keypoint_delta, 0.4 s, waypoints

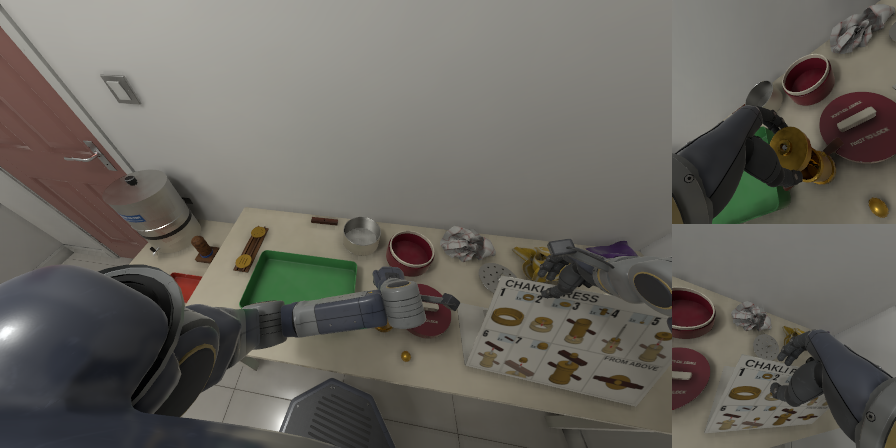R 456 448 222, -1 100 0, 53 0 85, 36, tips 15 21 124, 24 72 125, 6 72 125, -10 40 66, -21 39 59. L 152 603 265, 3 100 -1, -10 -1 -99, 67, tips 15 -4 125, 24 -86 126, 6 -86 125, -10 -43 56, -22 -42 51. Base. Head 20 49. Camera 761, 0 75 66, 100 0 0

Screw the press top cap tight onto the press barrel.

R500500500500500500500500500t500501500i500500500m500500500r500500500l500500500 L498500489502499515499499485t501478499i499510500m500512498r500500500l500500500
